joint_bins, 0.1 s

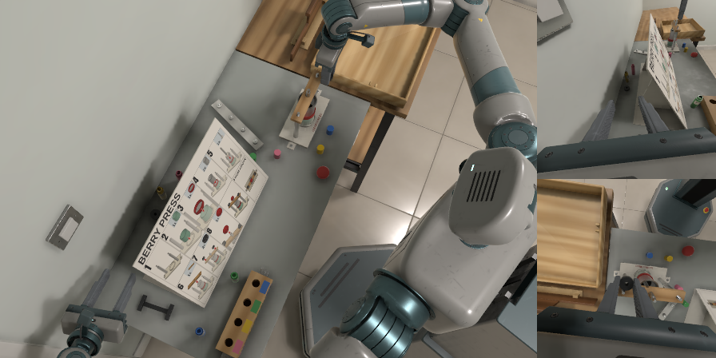R joints 74 49 -68 109 -97 103 -138, 571 -279 176, -1 -1 -100, -27 96 0, 28. L joints 14 70 -5 87 -62 71 -64, 586 504 197, 43 -69 -57, -85 -53 0, 53. Torso joints 749. Base. Camera 176 431 1434, 23 -27 -93, -75 -66 0

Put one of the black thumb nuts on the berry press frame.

129 126 127 124 127 127 119 0 128 128 128 128 128 128 128 106 128 128 128 128
